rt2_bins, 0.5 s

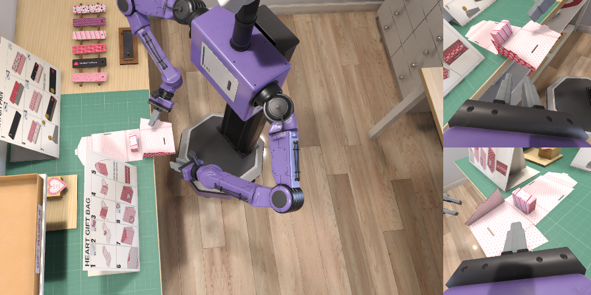R 355 -125 51, 77 32 -55, 42 -91 6, 0. L 379 79 39, 26 -76 -60, -93 -2 -37, 24. Base. Camera 674 524 1638, -29 -23 -93, -78 62 9

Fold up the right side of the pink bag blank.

0 95 106 80 159 89 141 255 124 129 120 128 61 109 190 128 128 128
